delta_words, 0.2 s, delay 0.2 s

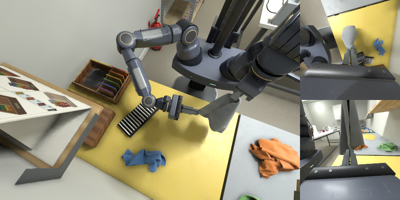R 188 626 222, 97 3 -25, -26 0 -97, 2. L 259 411 201, 0 100 0, -68 -1 -73, 2. Base. Camera 801, -4 91 42, 100 4 0

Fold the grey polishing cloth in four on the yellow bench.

R left 11 up 12 away 6 tipaway 3 cw 1 tipleft 10 close 2 L right 10 down 6 near 7 tipaway 2 ccw 2 tipleft 2 open 2 B500500500
